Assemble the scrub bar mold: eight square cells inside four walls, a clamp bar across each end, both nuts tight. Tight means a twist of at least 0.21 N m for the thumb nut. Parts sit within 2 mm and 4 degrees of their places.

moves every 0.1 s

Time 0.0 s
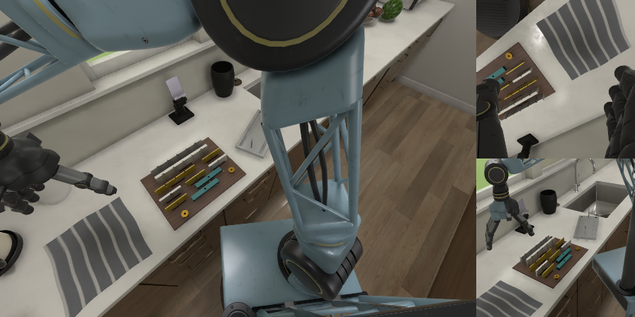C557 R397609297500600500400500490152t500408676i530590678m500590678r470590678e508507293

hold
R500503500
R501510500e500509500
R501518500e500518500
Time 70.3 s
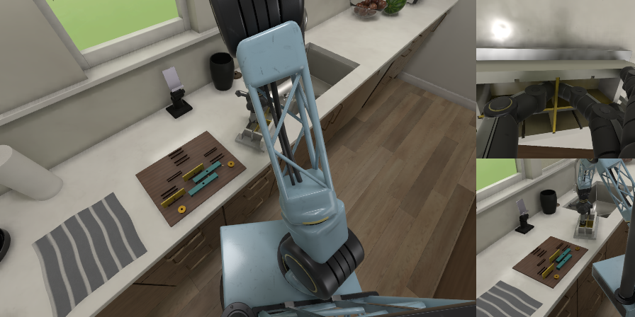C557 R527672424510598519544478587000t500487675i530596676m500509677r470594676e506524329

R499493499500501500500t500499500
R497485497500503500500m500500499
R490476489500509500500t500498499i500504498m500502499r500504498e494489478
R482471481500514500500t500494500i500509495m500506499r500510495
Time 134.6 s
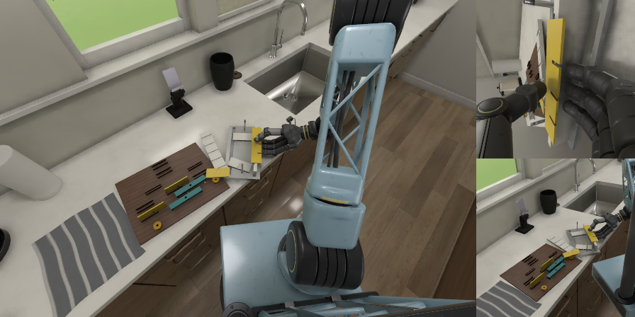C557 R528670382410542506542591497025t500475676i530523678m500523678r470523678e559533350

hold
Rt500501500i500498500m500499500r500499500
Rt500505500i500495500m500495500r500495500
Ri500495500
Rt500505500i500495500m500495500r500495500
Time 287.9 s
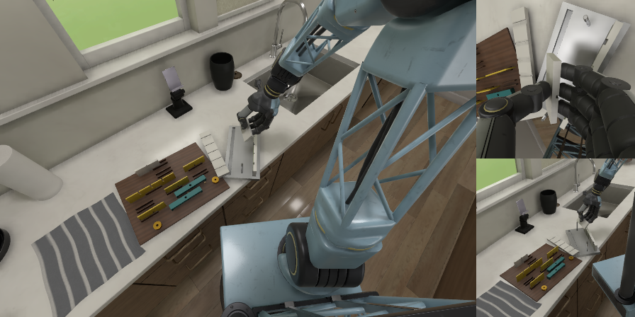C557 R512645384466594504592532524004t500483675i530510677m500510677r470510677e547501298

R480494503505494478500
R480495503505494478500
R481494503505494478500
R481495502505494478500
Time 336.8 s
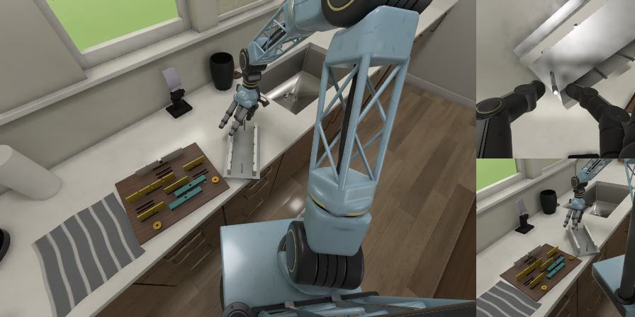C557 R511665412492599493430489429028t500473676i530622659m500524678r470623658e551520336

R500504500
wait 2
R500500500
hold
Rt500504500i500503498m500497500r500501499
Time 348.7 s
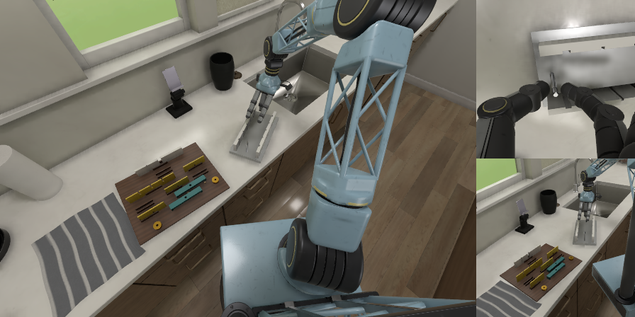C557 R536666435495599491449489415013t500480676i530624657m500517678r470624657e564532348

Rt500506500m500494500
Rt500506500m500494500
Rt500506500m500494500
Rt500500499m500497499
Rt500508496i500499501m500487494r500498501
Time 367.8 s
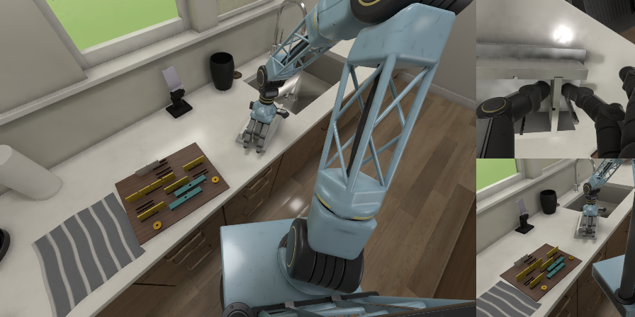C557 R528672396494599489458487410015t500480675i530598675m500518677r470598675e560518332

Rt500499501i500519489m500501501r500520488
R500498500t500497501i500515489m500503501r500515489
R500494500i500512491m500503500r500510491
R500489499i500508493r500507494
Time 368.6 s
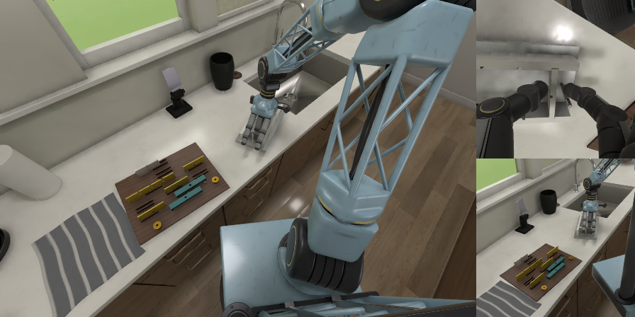C557 R528663396494599489458487410021t500477676i530624658m500521678r470625657e559514326

R498472499
R491474496500505500500
R478481492500510500500
R461489486500518500500
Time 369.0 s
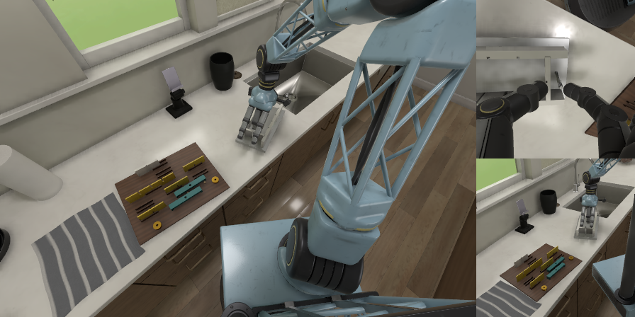C557 R524653395493599490451488414021t500477676i530624657m500521678r470625657e557510318

R447495481500524500500
R438498478500529500500
R434500476500530500500
R434500476500530500500
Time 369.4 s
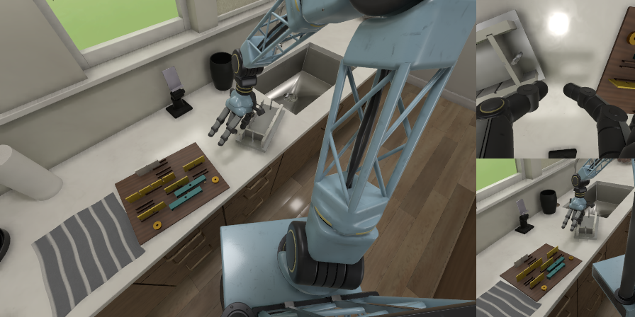C557 R500652387491599493422489438021t500477676i530624657m500521678r470625657e546507314

R437500477500529500500
R440500478500529500500
R442500479499528500500
R443500479500526500500
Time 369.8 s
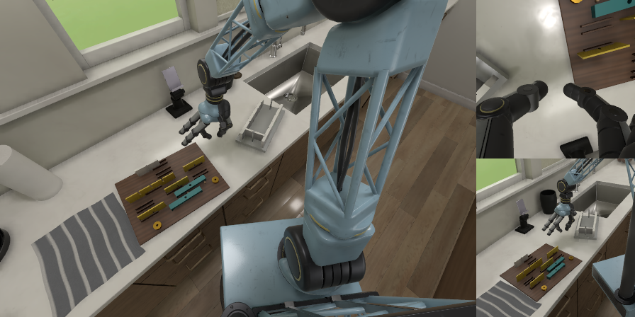C557 R475652378490599497404490474021t500477676i530624657m500521678r470625657e535507311

R445500480500525500500
R446500480500525501500
R447499481500525501500
R447500481500525500500
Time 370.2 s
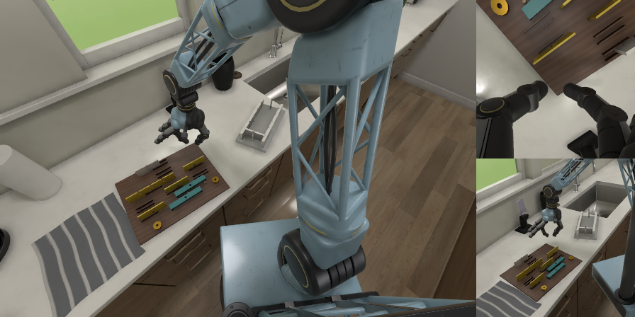C557 R453652371490600501401490509022t500477676i530624657m500521678r470625657e523508309

R446500480500525500500
R446500480500525500500
R445499480500526500500
R444502480499526500500
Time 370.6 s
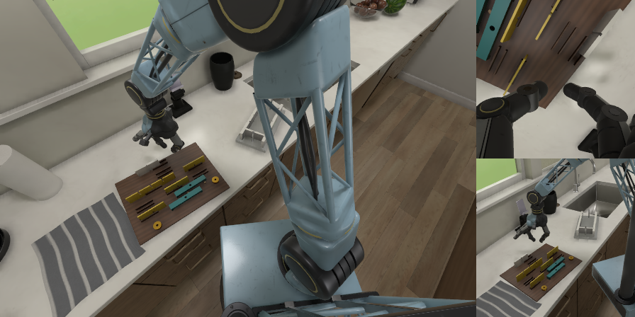C557 R431652364492600504411491544022t500477676i530624657m500521678r470625657e509511307

R443508479499526500500
R444515480500526500500
R448526481500525500500e451522492
R456533484500521501500
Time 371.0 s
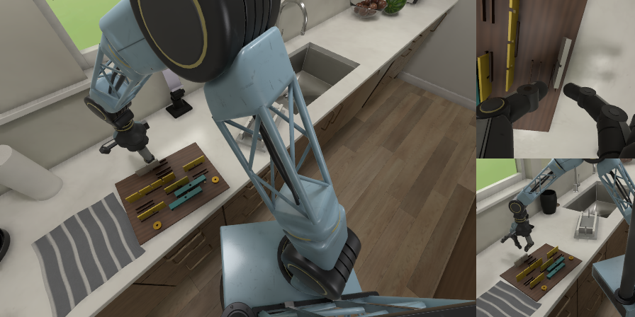C557 R408658356495600506432492573022t500477676i530624657m500521678r470625657e491518305

R471529490500513501500
R486516495500507501500
R497506499
hold
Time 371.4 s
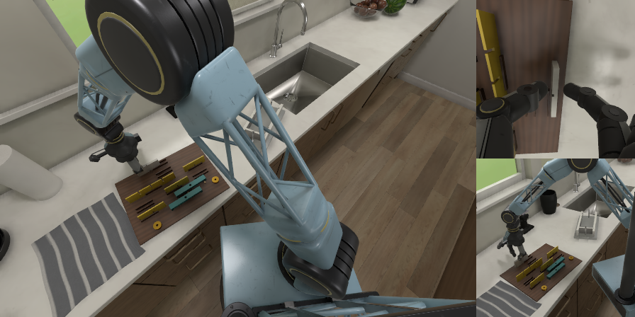C557 R400666353495600506443492582022t500477676i530624657m500521678r470625657e481524305

hold
R501499500
hold
R500502501
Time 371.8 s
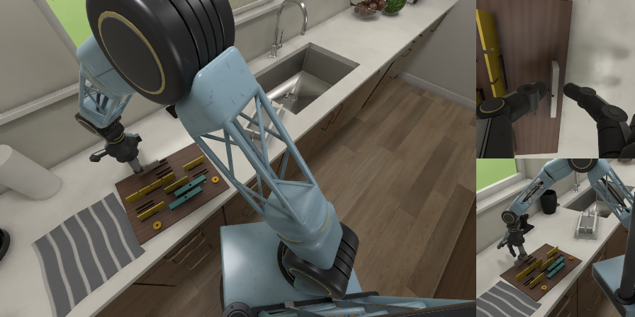C557 R400666353495600506442492581022t500477676i530624657m500521678r470625657e482524305

R501505502501500500500
R501510502
R500515500
R500517500
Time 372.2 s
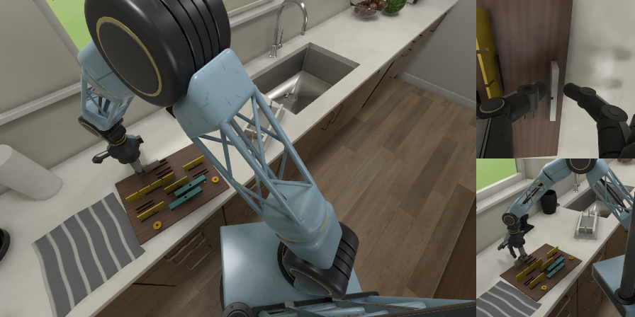C557 R400670354495600507442491581022t500477676i530624657m500521678r470625657e480525306

R500516500
R501510500
hold
hold
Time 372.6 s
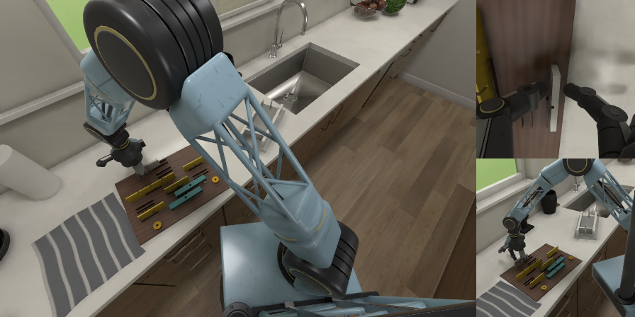C557 R400674354495600507442491581022t500477676i530624657m500521678r470625657e478527307

hold
Rt500502500m500497500
Rt500505500m500495500
Rm500495500
Rt500505500m500495500
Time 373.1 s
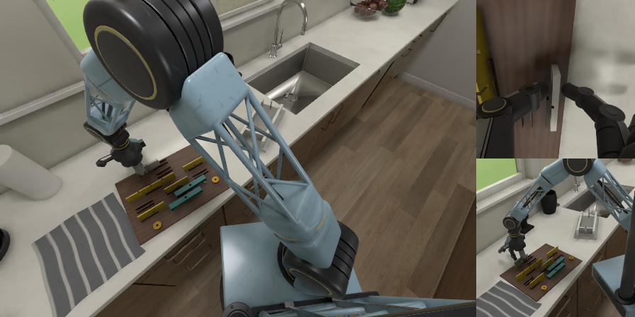C557 R400674354495600507442491581015t500480676i530624657m500518678r470625657e478527307

Rt500505500m500495500
Rt500505500m500495500
Rt500505500m500495500
Rt500506497i500499501m500489495r500499501
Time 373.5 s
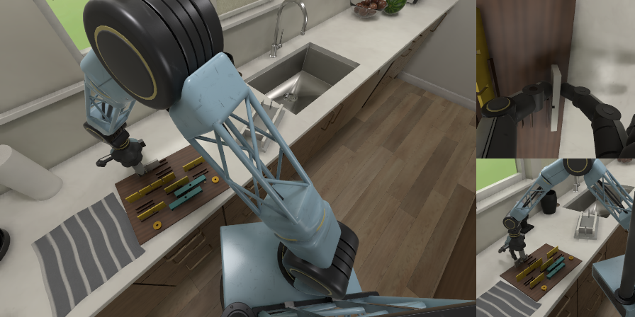C557 R400674354495600507442491581007t500484676i530624657m500514679r470625657e478527307

Rt500516492i500494505m500474486r500496504
Rt500525486i500493506m500461475r500492507
Rt500527485i500492506m500460474r500491508
Ri500492506m500460475r500492507
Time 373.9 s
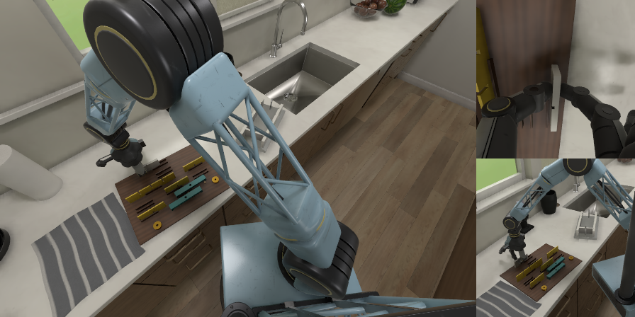C557 R400674354495600507442491581003t500486675i530618662m500512677r470618663e478527307

Rt500526486i500492506r500491506
Ri500492505r500493505
Ri500492505r500495503
Ri500492505
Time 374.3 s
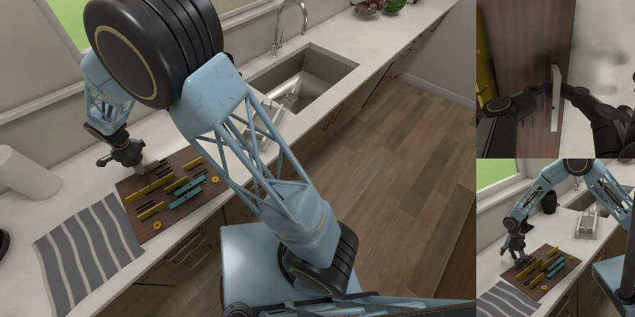C557 R400674354495600507442491581003t500486675i530608669m500512677r470606672e478527307

R500495500i500492505
R501488500i500492505
R508472505500502500500i500491504r500505497
R518456512500504500500
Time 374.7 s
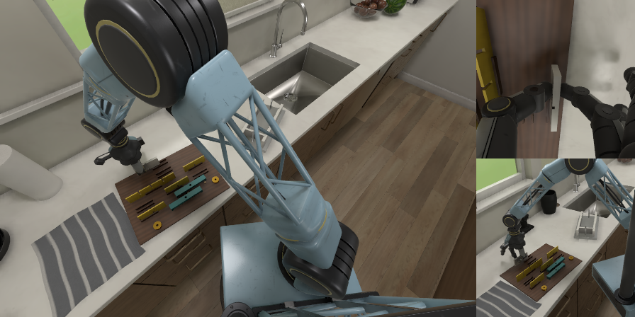C557 R401669354495600507443491582003t500486675i530599674m500512677r470603674e481525306

R533452523500507500500
R547459532500510500500
R556475539500512500500
R560488541500513500500
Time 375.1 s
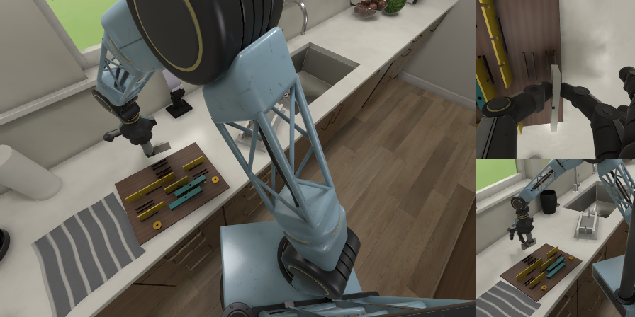C557 R418653366495600508454490588003t500486675i530595676m500512677r470607671e495515304

R560497542500513499500
R560500542500514499500
R560501542500514499500
R560499541500514500500
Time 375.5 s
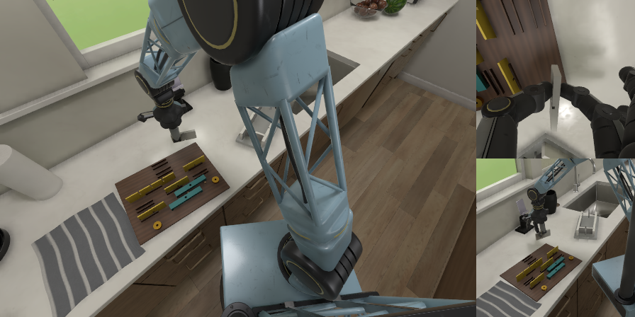C557 R443653382497600509472491596003t500486675i530595676m500512677r470607671e505513307

R561500541500513499500
R561500542501513499500
R560500542501513499500
R560499541501513500500
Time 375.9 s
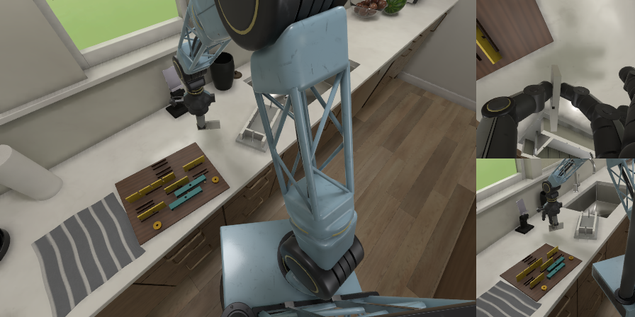C557 R467652399499600509490490599003t500486675i530595676m500512677r470608671e512512312

R560500542500514500500
R560500542500514499500
R560500542500513499500
R560499541501513499500
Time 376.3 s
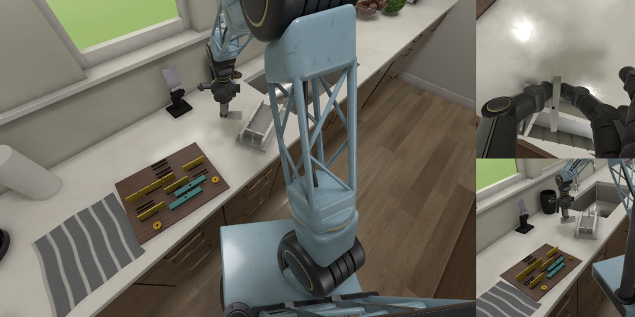C557 R492652415501600509509491599003t500486675i530595676m500512677r470608671e518514320

R561500541501514499500
R560500542501514500500
R560500542501513500500
R561500541501513499500
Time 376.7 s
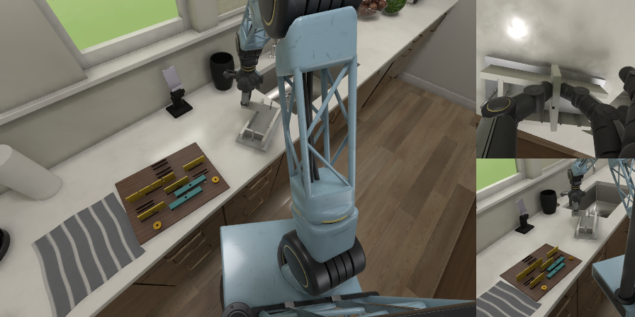C557 R517652432503600509528490596003t500486675i530595676m500512677r470608671e524518330

R556504537500512499500
R548510533500511499500
R534515524501508500500
R520515514
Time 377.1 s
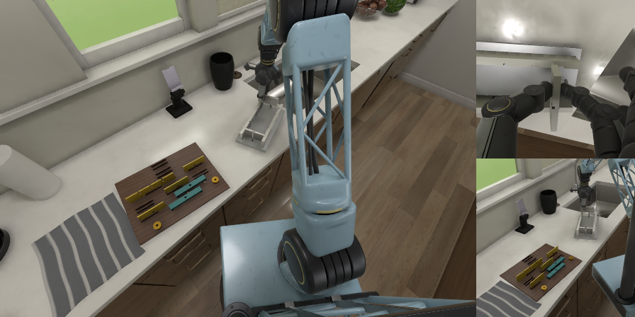C557 R537656445505600508542491590003t500486675i530595676m500512677r470608671e529526341

R508510505501502500500
hold
R500501500
hold
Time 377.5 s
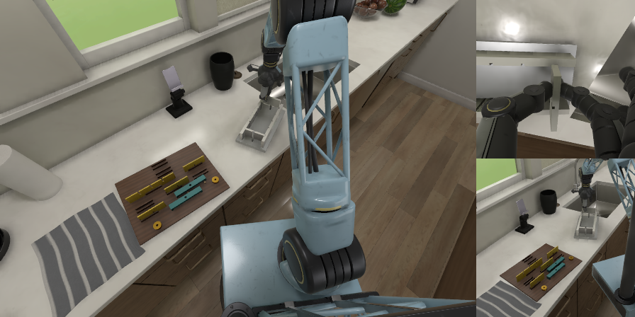C557 R539659446505599509544490589003t500486675i530595676m500512677r470608671e530527343

hold
hold
R500501500500500499500
R501503500
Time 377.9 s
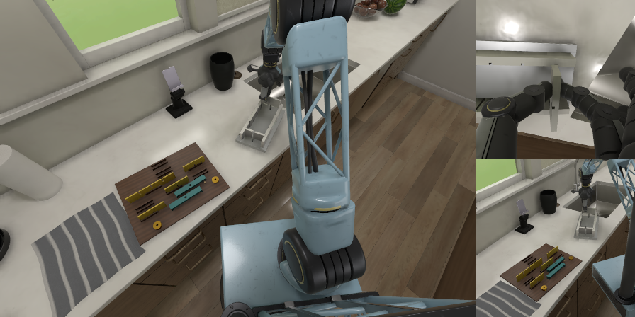C557 R539659446506599509544489589003t500486675i530595676m500512677r470608671e529527343

R501505500
R501506499
R500506499
R499506500
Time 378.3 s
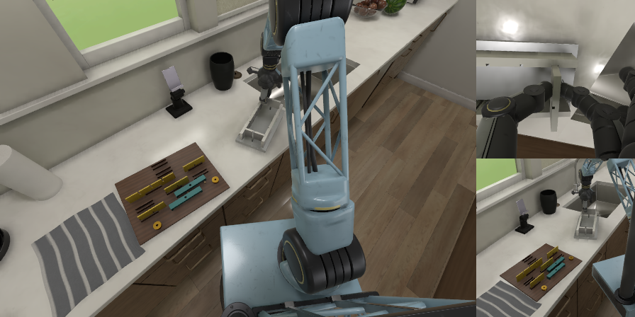C557 R539661446506599509544489589003t500486675i530595676m500512677r470608671e529528344

R500506500
R500506500
R500506500
R500506500
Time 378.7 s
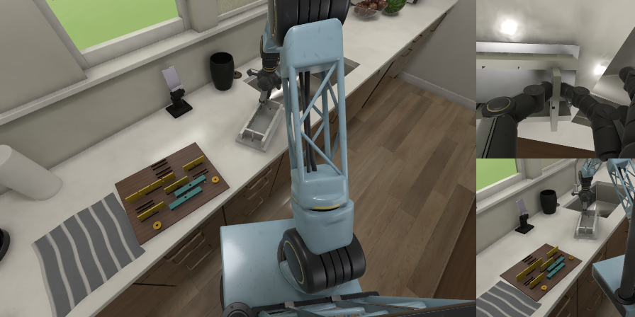C557 R539664446506599509544489589003t500486675i530595676m500512677r470608671e529529345

R500506499
R500505499
R500505500
R500506500
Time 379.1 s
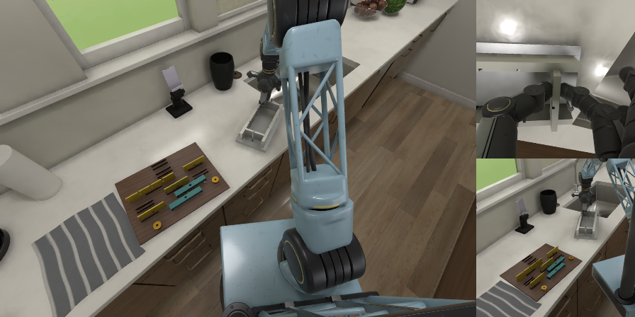C557 R539666446506599509544489589003t500486675i530595676m500512677r470608671e529530346

R500506500
R500506500
R500506500
R500507500
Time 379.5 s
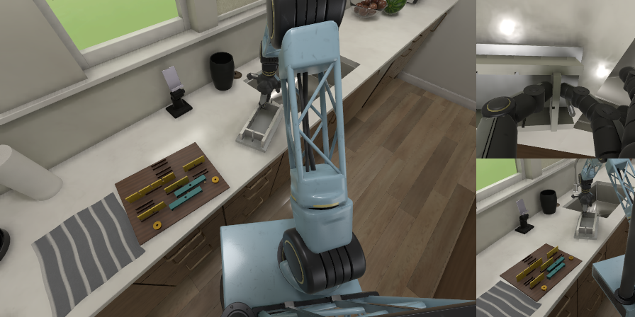C557 R539669446506599509544489589003t500486675i530595676m500512677r470608671e529531347

R500506499
R500506499
R500505500
R500506500
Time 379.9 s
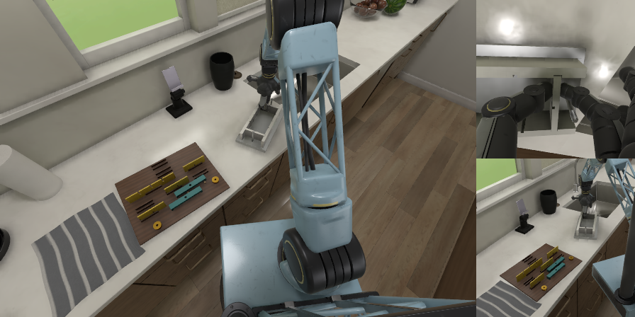C557 R539672446506599509544490589003t500486675i530595676m500512677r470608671e529532348

R500505500
R500500500
hold
R500500500
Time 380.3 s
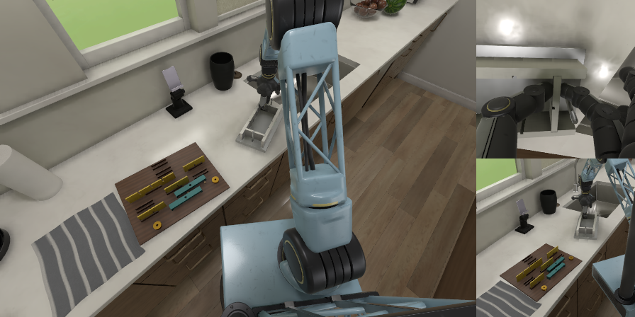C557 R539672446506599509544489589003t500486675i530595676m500512677r470608671e529532349

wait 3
Rt500522489i500499501m500465480
Rt500509496i500500501m500484493
Rt500499500i500500499m500499500
Ri500500499m500501500
hold
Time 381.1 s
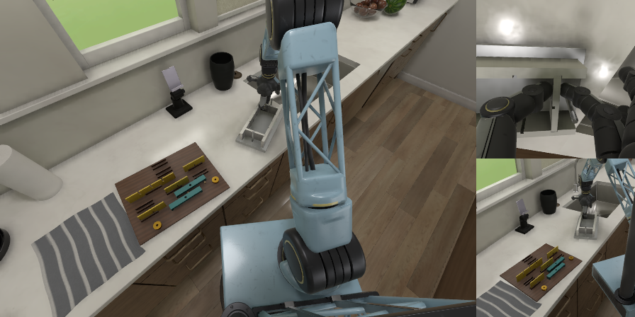C557 R539671446506599509544489589007t500484675i530595675m500514678r470608671e529532348

Rt500500499i500501500
Rt500498500i500502499m500501500r500501499
R500500500t500496500m500504500
Rt500495500m500504499
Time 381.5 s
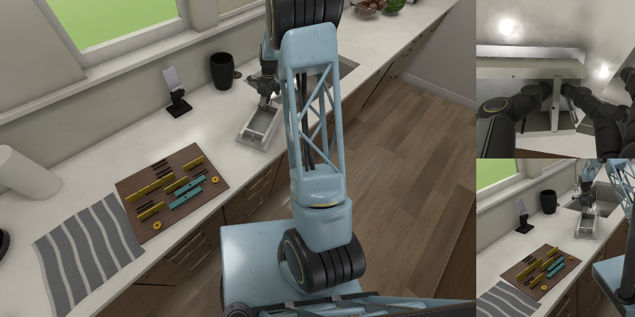C557 R539672446506599509544489589011t500482675i530596675m500517678r470605672e529532348

Rt500497500i500504498r500505497
Ri500516492m500502500r500511493
Rt500499501i500516491r500509494
Ri500520488m500501501r500513490
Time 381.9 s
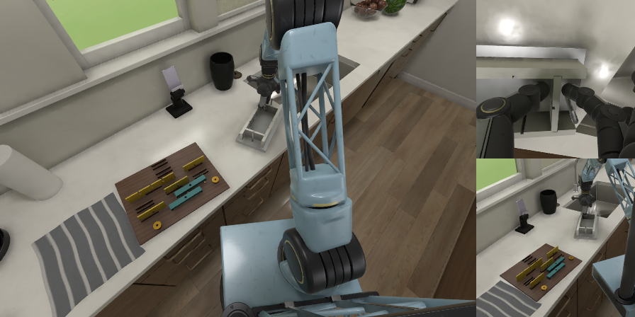C557 R539672446506599509544489589017t500479675i530610667m500519677r470613667e529532348

R500498500t500498501i500516488m500501501r500513489
R500495500t500503499i500510492m500495498r500509492
R500489500t500501500i500505496m500499500r500507494
R500482500t500503499i500503497m500496499
